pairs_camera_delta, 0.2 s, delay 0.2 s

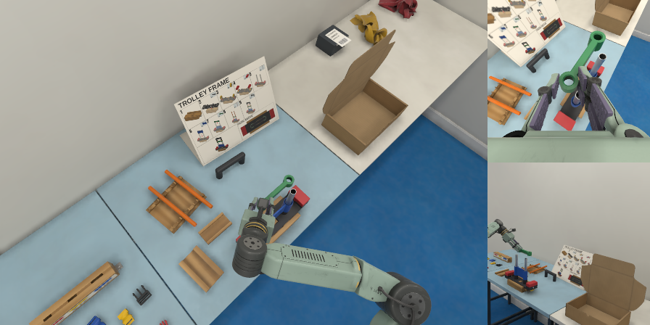R 55 125 892, 17 -33 93, 96 26 -9, 32. Base. Camera 1142, 3 -46 -89

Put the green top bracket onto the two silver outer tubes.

position x=-2 y=+0 z=+2 rotation rx=-0.1 ry=+0.2 rz=-0.1 grip=-12 | base forward=-17 left=-8 turn_left=+0.0
